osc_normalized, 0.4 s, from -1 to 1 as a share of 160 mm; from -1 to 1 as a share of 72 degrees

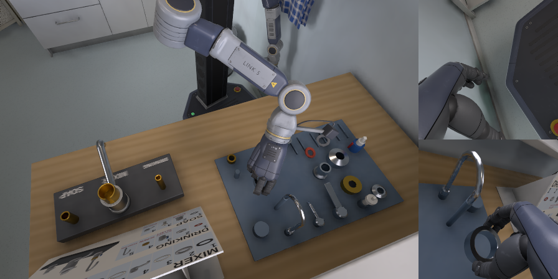R 638 -358 894, 0 0 -100, 52 -86 0, 52, tips 15 14 124, 24 81 125, 5 81 125, -10 40 58, -21 40 53. L 82 240 435, -49 0 -87, -87 0 49, 96, tips 15 12 123, 21 -106 124, 4 -106 125, -13 -107 122, -28 -104 102. Base. Camera 745 -612 1505, -42 28 -86, 57 82 0

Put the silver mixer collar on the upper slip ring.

[-0.288, -0.560, 0.197, -0.001, -0.004, -0.153, 0.23, 0.000, 0.000, 0.000, 0.000, 0.000, 0.000, 0.000, 0.000, 0.000, 0.000, 0.005, -0.006, -0.002, 0.005, -0.006, 0.000, 0.000, 0.000, 0.000, 0.000, 0.000, -1.00, 0.000, 0.000, 0.000, 0.000, 0.000, 0.000, 0.000, 0.000, 0.000, 0.000, 0.000, 0.000, 0.000, 0.000, 0.000, 0.000, 0.000, 0.000]
